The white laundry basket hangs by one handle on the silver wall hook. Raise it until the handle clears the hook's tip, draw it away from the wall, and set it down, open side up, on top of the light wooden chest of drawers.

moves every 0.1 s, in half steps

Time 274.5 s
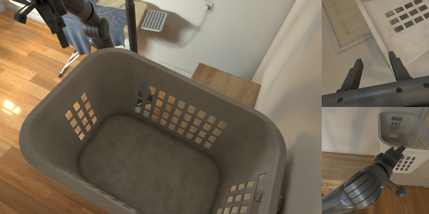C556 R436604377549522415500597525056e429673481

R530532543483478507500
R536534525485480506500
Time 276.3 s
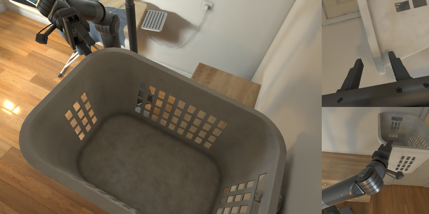C556 R455613372565514426488599508056e439672487

R522504478
R514502485
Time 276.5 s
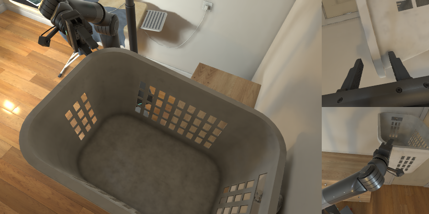C556 R458613370565514425488599508056e438672486

R510502489
hold
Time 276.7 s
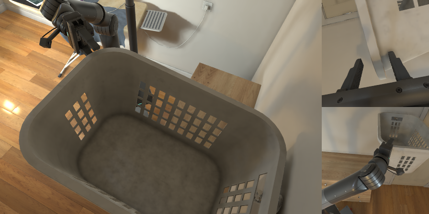C556 R459614369565514425488599508056e438672486

R501500497
hold
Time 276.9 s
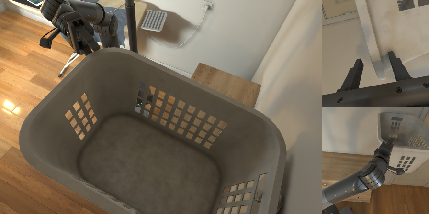C556 R459614369565514425488599508056e437672486

hold
R500500500500500500460
R500500500500500500460
R500500500500500500460
hold
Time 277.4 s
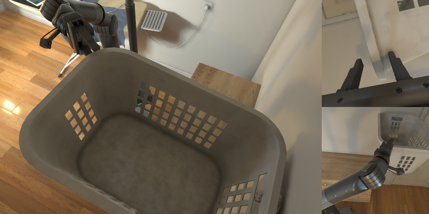C556 R459614368565514425488599508056e437672486

hold
R500498500500500500460
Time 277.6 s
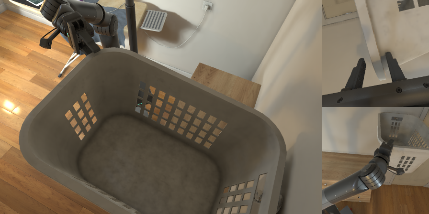C556 R459614368565514425488599508040e437672486

R500498500500500500460
hold
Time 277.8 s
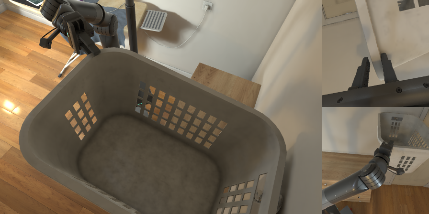C556 R459614368565514425488599508027e437672486

hold
hold
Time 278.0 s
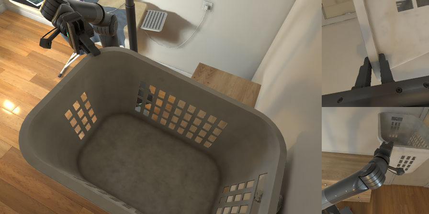C556 R459614368565514425488599508018e437672486

hold
R501498502499500503500
R501496502498500504500
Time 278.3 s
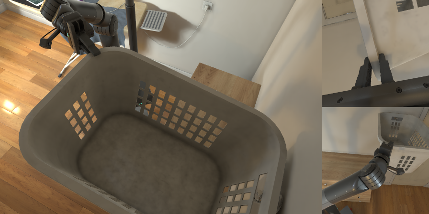C556 R459614368565514425489599508018e437672486

R502498503492498507500
R500500504490496511500
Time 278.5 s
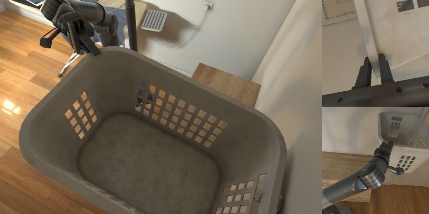C556 R459613368565513425488599506018e438672486

R501508506485496514500
R501514509483496515500
